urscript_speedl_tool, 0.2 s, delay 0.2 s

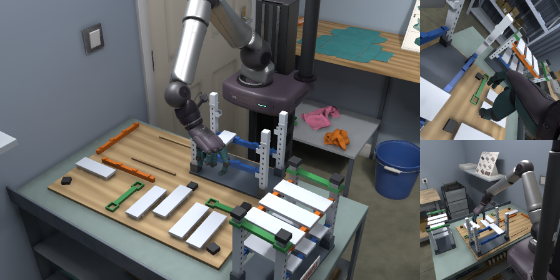R -15 830 1112, -6 100 -7, 85 1 -53, 60, tips 15 9 124, 24 84 125, 6 84 125, -10 40 66, -21 39 60. Base. Camera 969, -1 55 83, 100 2 0

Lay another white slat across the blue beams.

speedl(in_tool([-0.168, -0.010, 0.097, 0.00, 0.15, 0.02]), a=5)
rq_move(96)
set_thumb([0.000, 0.000, 0.000])
set_index([0.000, 0.000, 0.000])
set_middle([0.000, 0.000, 0.000])
set_ring([0.000, 0.000, 0.000])
set_little([0.000, 0.000, 0.000])
set_base([0.000, 0.000, 0.00])
